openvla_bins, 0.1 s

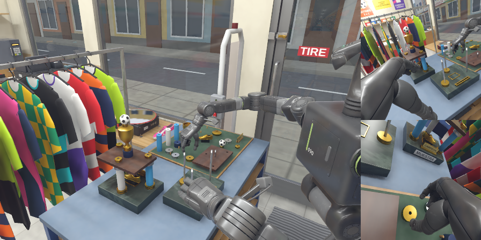R 47 151 1228, 0 92 39, -86 20 -47, 32, tips 15 14 124, 15 79 126, 6 43 74, -10 41 66, -21 39 59. L 71 218 665, 8 53 85, 65 61 -44, 96, tips 15 12 123, 21 -106 124, 4 -106 125, -13 -107 122, -28 -104 102. Base. Camera 1606, 0 -91 -40

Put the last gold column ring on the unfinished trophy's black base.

128 128 128 129 127 128 86 128 128 128 128 128 128 128 128 128 128 128 128 128 128 128 128 128 128 128 128 128 255 128 128 128 128 128 128 128 128 128 128 128 128 128 128 128 128 128 128
